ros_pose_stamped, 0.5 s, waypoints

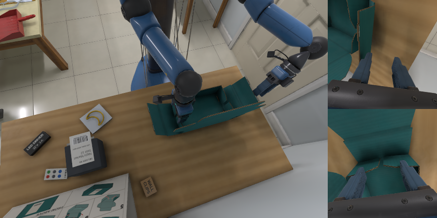R 527 -110 83, 2 0 -100, -100 2 -2, 72. L 545 253 103, 21 -50 -84, 2 86 -51, 44. Base. Camera 712 -263 699, -32 15 -93, 29 95 6
right_pose: {position: {x: 0.5267, y: -0.1095, z: 0.0828}, orientation: {x: -0.702, y: 0.713, z: -0.007, w: 0.007}}
right_gripper: {position: 0.0720}
left_pose: {position: {x: 0.5453, y: 0.2531, z: 0.1027}, orientation: {x: -0.020, y: 0.959, z: -0.265, w: 0.104}}
left_gripper: {position: 0.0436}
base: {forward: 0.0000, left: 0.0000, turn_left: 0.000}

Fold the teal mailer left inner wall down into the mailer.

right_pose: {position: {x: 0.5280, y: -0.1104, z: 0.0669}, orientation: {x: -0.702, y: 0.712, z: -0.002, w: 0.002}}
right_gripper: {position: 0.0730}
left_pose: {position: {x: 0.5442, y: 0.1724, z: 0.0969}, orientation: {x: -0.035, y: 0.948, z: -0.281, w: 0.149}}
base: {forward: 0.0001, left: 0.0002, turn_left: 0.000}
